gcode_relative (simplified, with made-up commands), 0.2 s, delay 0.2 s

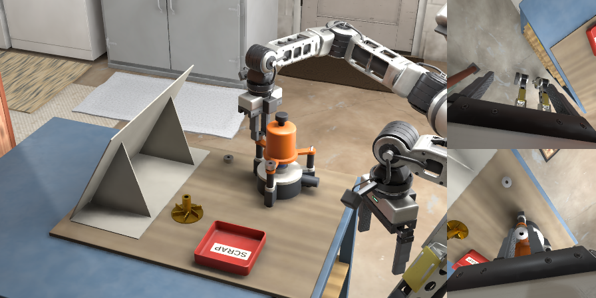R 441 -373 142, 0 0 -100, -92 -40 0, 25. L 434 212 233, 0 0 -100, 0 -100 0, 110. Base. Camera 949 947 963, -25 -81 -52, -95 30 -1

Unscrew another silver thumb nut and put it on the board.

T1 G91 G1 X0.0 Y0.0 Z0.0 A0.0 B0.0 C23.4 S0.0
